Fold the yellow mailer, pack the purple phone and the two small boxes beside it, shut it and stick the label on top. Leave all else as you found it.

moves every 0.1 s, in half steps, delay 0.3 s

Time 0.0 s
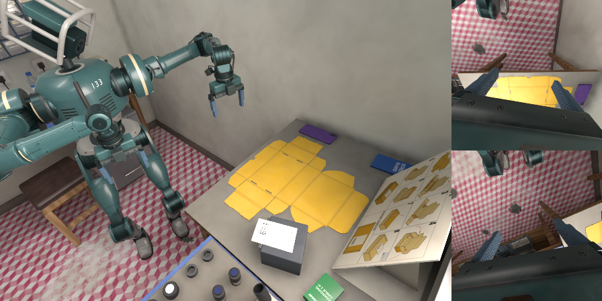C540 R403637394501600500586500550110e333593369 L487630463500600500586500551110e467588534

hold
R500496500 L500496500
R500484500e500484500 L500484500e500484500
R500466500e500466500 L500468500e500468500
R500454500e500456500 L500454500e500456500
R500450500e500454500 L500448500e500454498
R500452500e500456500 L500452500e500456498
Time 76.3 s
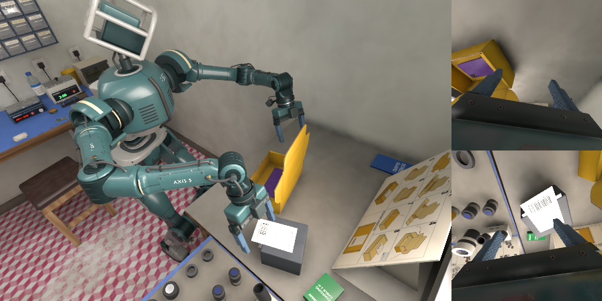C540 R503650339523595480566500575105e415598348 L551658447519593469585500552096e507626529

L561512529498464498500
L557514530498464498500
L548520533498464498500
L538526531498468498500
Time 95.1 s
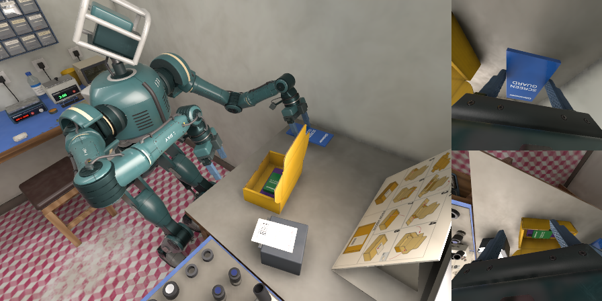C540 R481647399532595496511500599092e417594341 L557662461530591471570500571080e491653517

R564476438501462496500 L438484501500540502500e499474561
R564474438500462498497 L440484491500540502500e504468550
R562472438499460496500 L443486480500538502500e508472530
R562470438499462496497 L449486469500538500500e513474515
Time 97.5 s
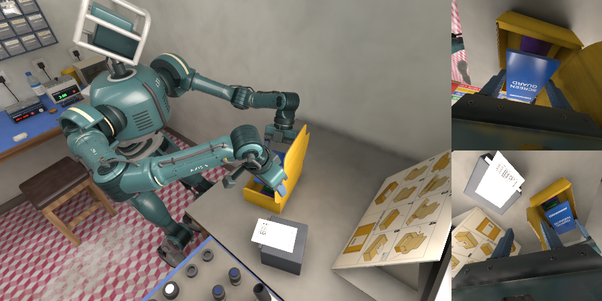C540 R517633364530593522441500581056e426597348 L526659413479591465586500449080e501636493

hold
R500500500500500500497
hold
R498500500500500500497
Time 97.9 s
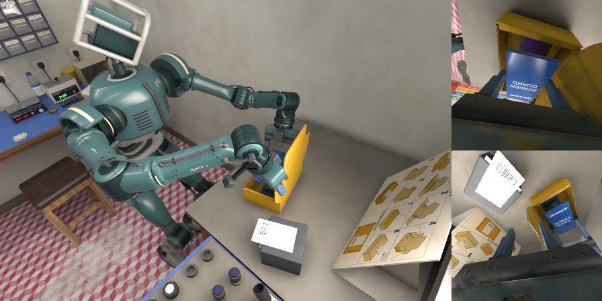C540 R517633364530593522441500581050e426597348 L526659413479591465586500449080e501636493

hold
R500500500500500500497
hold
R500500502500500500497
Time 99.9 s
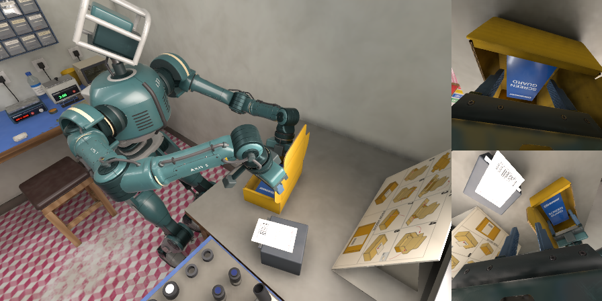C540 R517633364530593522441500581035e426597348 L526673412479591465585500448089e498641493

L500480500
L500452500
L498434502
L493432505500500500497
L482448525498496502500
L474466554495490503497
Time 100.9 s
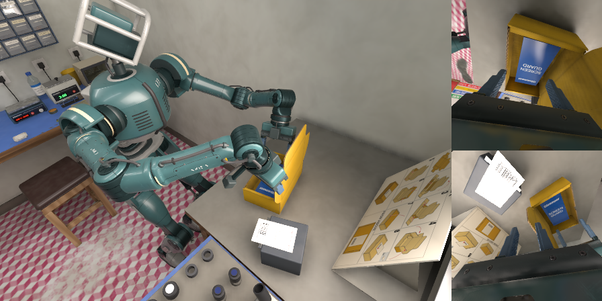C540 R517633364530593522441500581035e426597348 L522657420480590462588500453083e500640502

L562470556493486503500
L572464546493486503497
L576460528493486503500
L579458515494486501497
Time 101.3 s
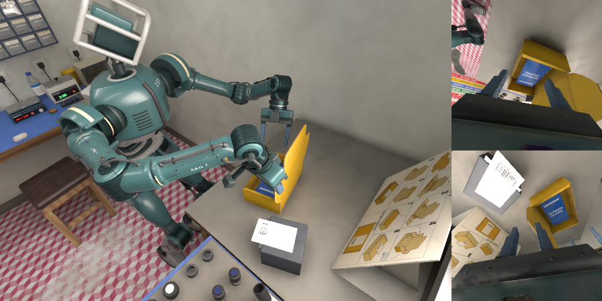C540 R517633364530593522441500581035e426597348 L529652435482587455593500464077e500639514

L580456500496486501500
L577456486496486501497
L565460465494486501500
L548470445494486501497
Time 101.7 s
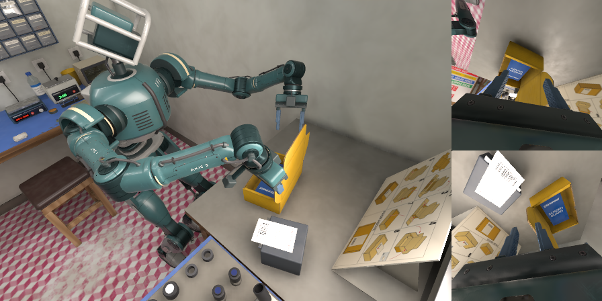C540 R517633364530593522441500581035e426597348 L546643441486585449596500473071e504630511

L528482453496490499500
L511494478498496498497
R500500500 L503500497
L500500500500500500497
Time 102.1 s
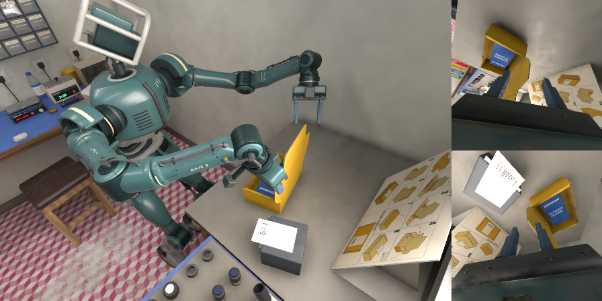C540 R517633364530593522441500581035e426597348 L558635432489582444598501483065e507621500

hold
L500500498500500500497
hold
L500500500500500500497
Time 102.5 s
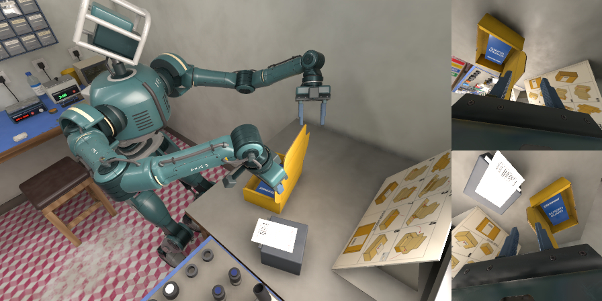C540 R517633364530593522441500581035e426597348 L559634431490582444599500483059e507621500

hold
L500500500500500500497
hold
L500500500500500500497
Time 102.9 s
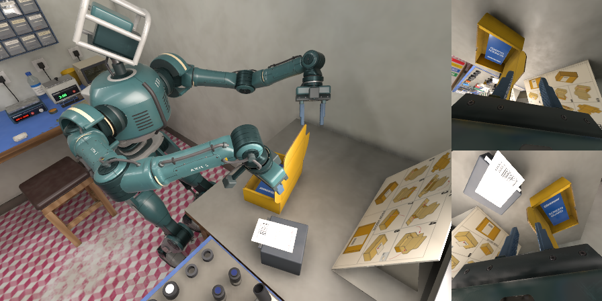C540 R517633364530593522441500581035e426597348 L559634431490582444599500483053e507620500

hold
L500500500500500500497
hold
L500500500500500500497
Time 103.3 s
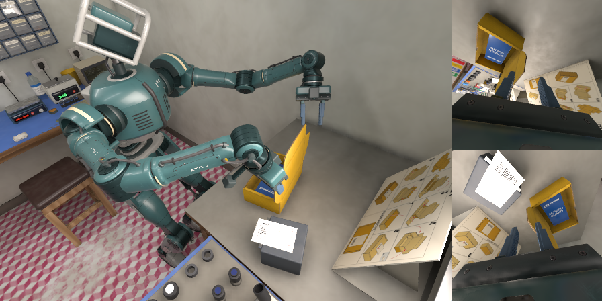C540 R517633364530593522441500581035e426597348 L559635431490582444599500483047e507620500

hold
L500500500500500500497
hold
L500502500500500500495
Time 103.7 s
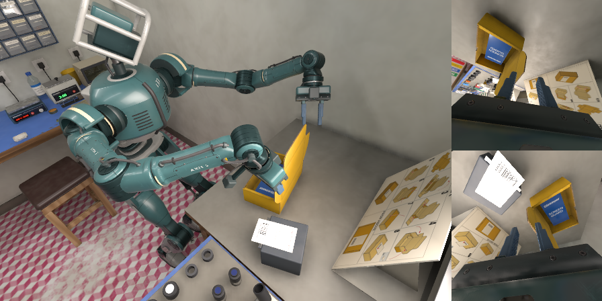C540 R517633364530593522441500581035e426597348 L559635431490582444599500483041e507620500

R505518507 L495518493
R511542515 L491542484
R514558519 L488558477500502500500
R514560521500502500488e505522505 L488560477500502500489
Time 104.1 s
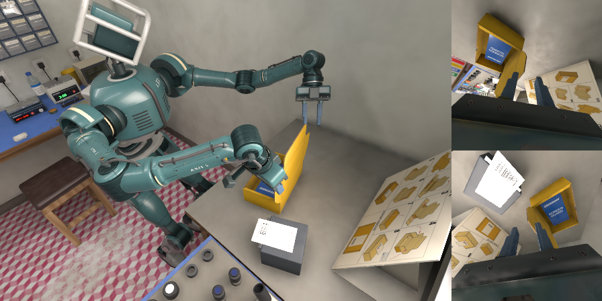C540 R517633364530593522441500581035e426597348 L559635431490582444599500484033e506621500

R506544520 L487544483
R497522514500500500480 L485522495500500500486
R492506510 L485506505
R490500510500500500486 L486500507500500500486
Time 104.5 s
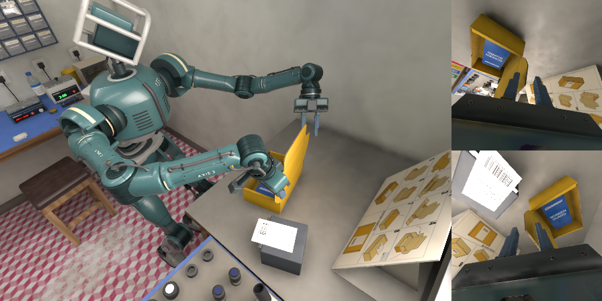C540 R520645368530593522442500581027e428602349 L556647426490582444598500483022e504628499

R490500510 L485500505
R489500506 L487500505500500500500
R491500504 L491500506
R495500503
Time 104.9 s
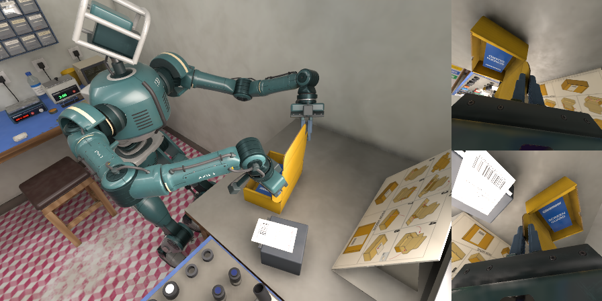C540 R518647371531593522442500581003e427603348 L553648427490582444598500482003e503631502

R497500505500512500500 L496502501498488500500
R494500509498526498500 L490502500497474497500
R493502513499534496500 L485502501497466497500
R493502513499536496500 L484502501497464497500
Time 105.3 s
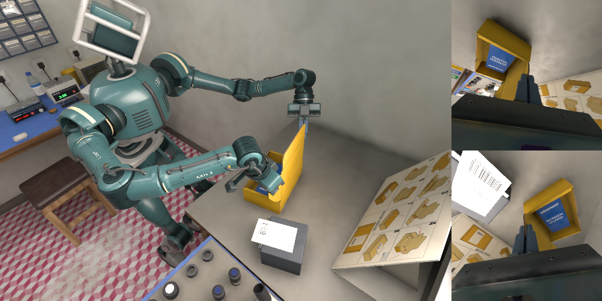C540 R517647372531593521442500582002e425602346 L551648428490582444599500483002e503633504

R493502513499536496500e491484494 L484502499497464497500
R495502515501536496500 L484502499497464497500e488524528
R495502515501536496500 L484502499495466497500
R495502515499536494500 L482504496495466497500
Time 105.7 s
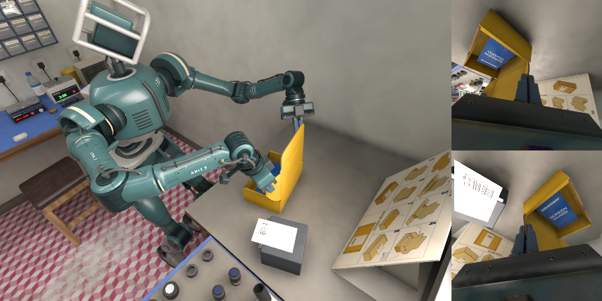C540 R515647374539592511465503594002e422600344 L548649428508580441600497509002e499640511

R495504515499536494500 L483504494495466497500
R497504516501536494500 L483504494495466497500
R499504516502536492500 L483504494493466496500
R499504516500534492500 L483504494493466496500
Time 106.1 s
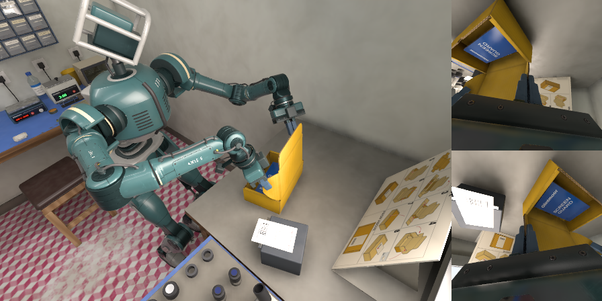C540 R514647377544590499492505600002e422598344 L545649428526578443593495536002e496645515

R499504516500534492500 L483504492491468496500
R499506516500534490500 L486506491489468496500
R499506516501534488500 L486506491489468496500
R498506518501532488500e519500516 L484506490489468496500
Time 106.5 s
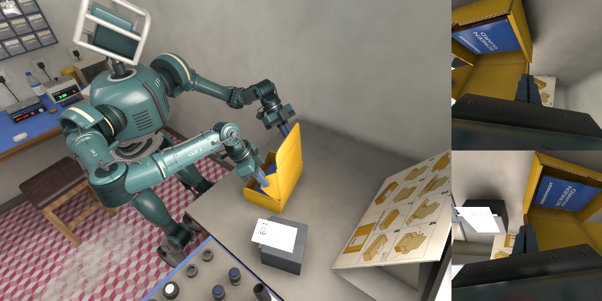C540 R513648380548587486520505598002e424598346 L542650427544574448580495560002e493650515

R498510518497530483500e521500519 L483510492486470491500
R494514517494524478500 L482514496483476486500
R492518517491518476500 L482516498479482481500
R490520516487514473500 L484518499478488477500
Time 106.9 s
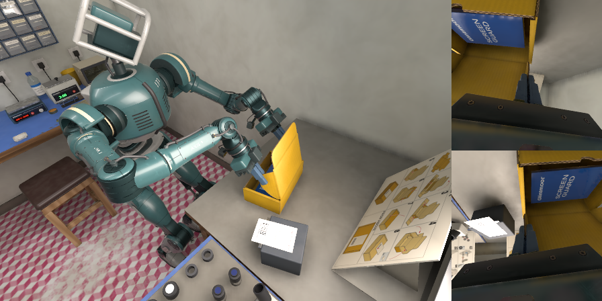C540 R512649383551582473545502589002e428598349 L539651426560567456561498579002e489656512

R489524514486510470500 L484520501479492475500
R489526512482504470500 L485522501480498471500
R490528510481500472500e512526513 L487524501481500472500e452526541
R490528510481500472500e515526515 L487522501481502472500e477508522
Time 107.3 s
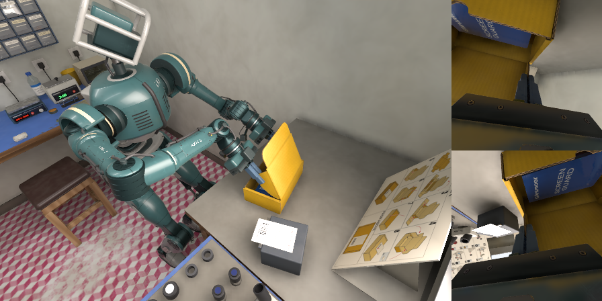C540 R511652386562567459557498582002e430602351 L536654426575549456550502587002e479664517

R494520509486500481500 L490516500488504479500e464516525
R499512506 L494508499e474512509
hold
hold
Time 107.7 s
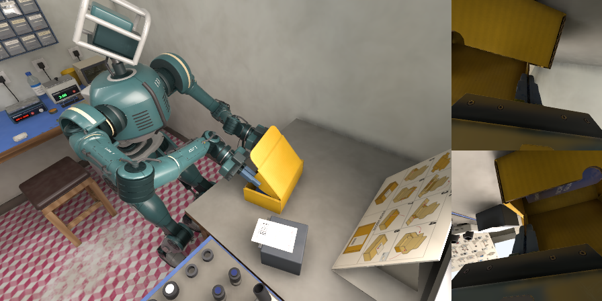C540 R508657388574545450557495582002e433607354 L534659427584524452548504587002e470669524

R500504500498498502510
R496504499500498502512
R482492506
R467480520
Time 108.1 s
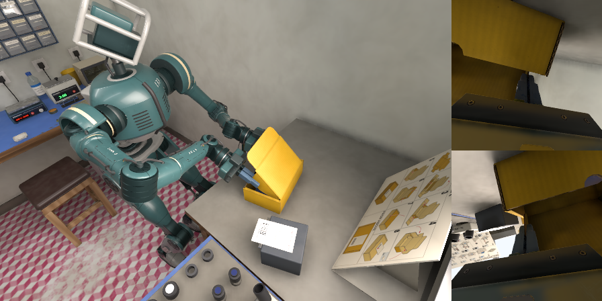C540 R508657388575544450557496582003e433607354 L534660428585522451549504587002e469670524

R459474528
R457472528500498502503
R463470509497490514500
R470470486497484526504
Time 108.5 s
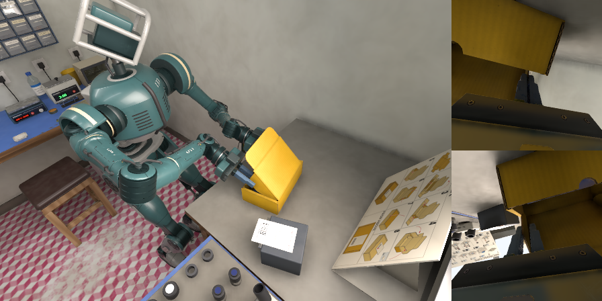C540 R503655391575544450557496582014e432607353 L533659427583523450551504586002e469669524

R474470476498480530500e452446457
R474470476498478530504
R480468479498478530500
R485468483498476530504
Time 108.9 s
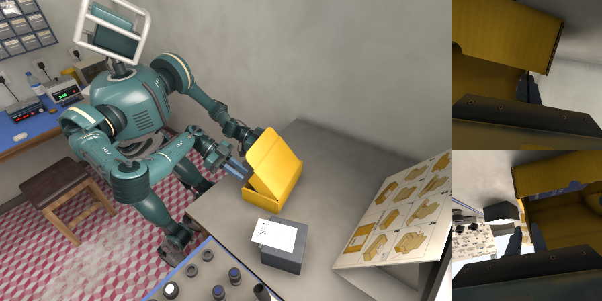C540 R495649391573553456549504587021e426599347 L533660427583523450551504586002e469669525

R495468487499474526500
R504468491497472524506
R513468497497468522500
R518468500498466520505
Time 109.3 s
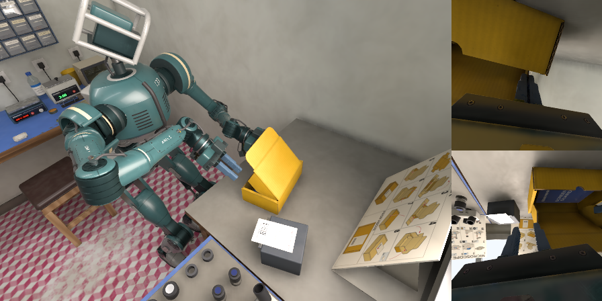C540 R491642387566567467531515594029e416590341 L533660427583523450551504586002e469669525

R520470500498466520500
R522468503496468520505
R524468503496466518500
R525470505496466518504e510482512
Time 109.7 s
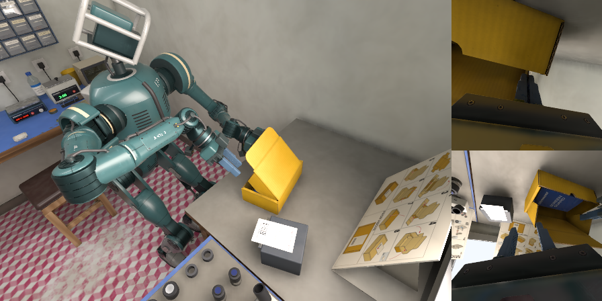C540 R494635386561577481504520598040e411585340 L533660427584523450551504586002e469669525

R527474510497466516500e515484515
R529476516495464513500
R533484525494462509500
R536490532493462505503
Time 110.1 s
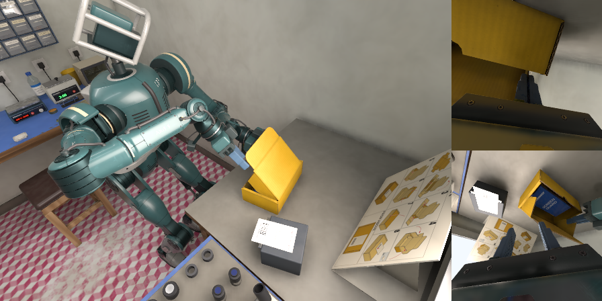C540 R499628387553585493477522595049e414581342 L533660427584523450550504586002e469669524

R539494537492462500500
R542494542492464498500
R542496542492464498500
R542496544492462498500
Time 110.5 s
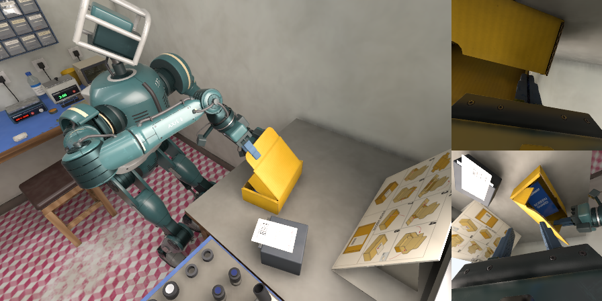C540 R506625393548588503450524584052e421582347 L533660427584523450550504586002e469669524

R543498546492462498500e543504540
R546502553492464498503e543504546
R548516565496474499500e550510555
R544530573498486500500
